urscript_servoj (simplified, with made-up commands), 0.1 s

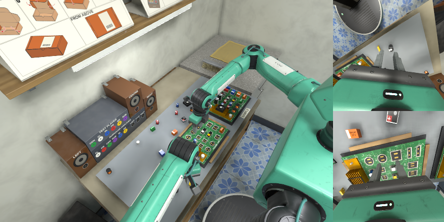R joints 88 35 -98 116 -96 82 83, 487 -102 67, 0 0 -100, -3 -100 0, 42. L joints 96 59 -90 142 -84 91 -138, 362 217 168, 0 0 -100, 66 75 0, 29. Torso joints 645. Base. Camera 199 467 867, 45 -52 -73, -78 -62 -4
right: servoj([1.5302, 0.6059, -1.7127, 2.0174, -1.6738, 1.4369, 1.4539])
right: rq_move(159)
left: servoj([1.6741, 1.0256, -1.5625, 2.4718, -1.4628, 1.5906, -2.4097])
left: rq_move(189)
set_torso([0.645])
set_base([0.000, 0.000, 0.0000])

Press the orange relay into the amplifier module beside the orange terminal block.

right: servoj([1.5218, 0.4958, -1.6913, 1.8424, -1.6521, 1.4438, 1.4362])
